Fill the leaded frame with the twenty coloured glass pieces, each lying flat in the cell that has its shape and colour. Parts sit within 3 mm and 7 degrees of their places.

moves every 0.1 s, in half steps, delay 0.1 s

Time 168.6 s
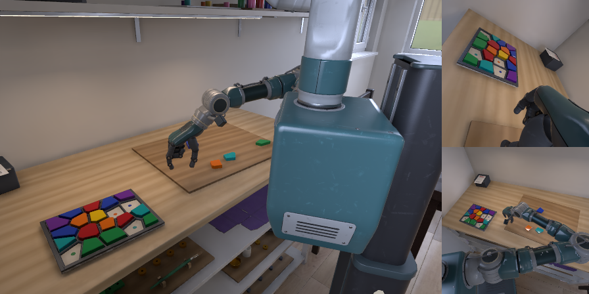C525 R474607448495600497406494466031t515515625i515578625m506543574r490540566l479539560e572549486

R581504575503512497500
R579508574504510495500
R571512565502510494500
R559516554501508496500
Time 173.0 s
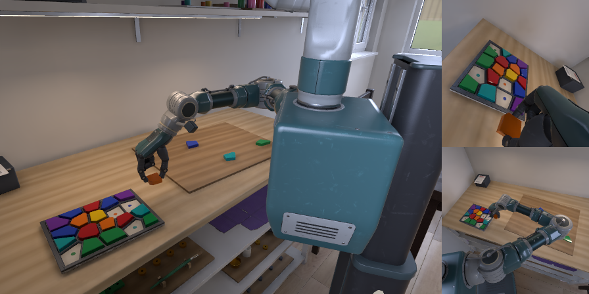C525 R452607425499600499414499449019t515522625i515568625m507544563r490542556l478542551e539560487

R433512424500486500500
R440516432502488501500
R451520443502490501500
R466520459502492501500
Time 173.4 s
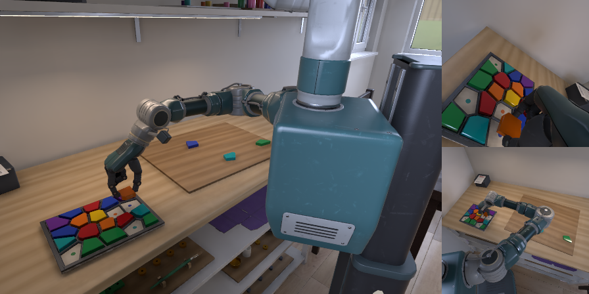C525 R437609410500600500420500440019t515522625i515568625m507544563r490543556l478542551e517565480

R481518476500494500500
R492510488
hold
hold
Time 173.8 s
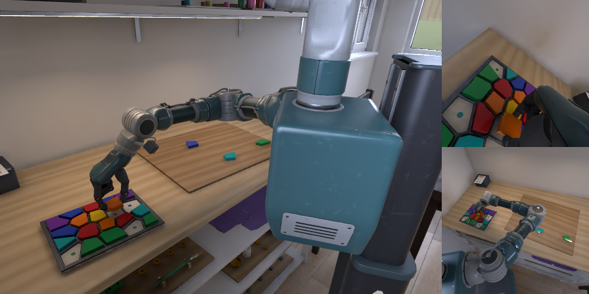C525 R432613404501600500422500437019t515522625i515568625m507544563r490543556l478542551e510568476

hold
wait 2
R504500498
hold
hold
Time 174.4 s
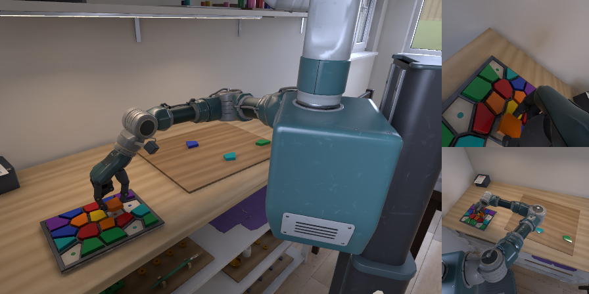C525 R432613404500600500422500437019t515522625i515568625m507544563r490543556l478542551e510568476

R501498498
hold
R501500498499500502500
R504506498496500507500
R507512498493502512500
R507514501488502514500
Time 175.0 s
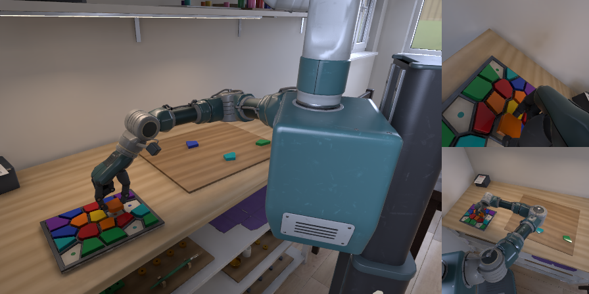C525 R432614404497600498422496437019t515522625i515568625m507544563r490543556l478542551e511569477

R506514502488500514500t500508498i501492498
R504510498492500509500t500503500i500497500
Rt500499500i500501500
Rt500499500i500501500
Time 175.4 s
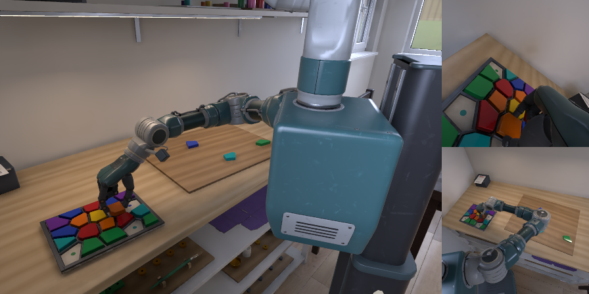C525 R433617404489599491422486438020t515521625i514569626m507544563r490543556l478542551e517572479

Rt500501500i500499500
R501496498t500501500i500500499
R501494498t500497500i500503500
Rt500493500i500509500m500499505r500499502l500500502e500490503
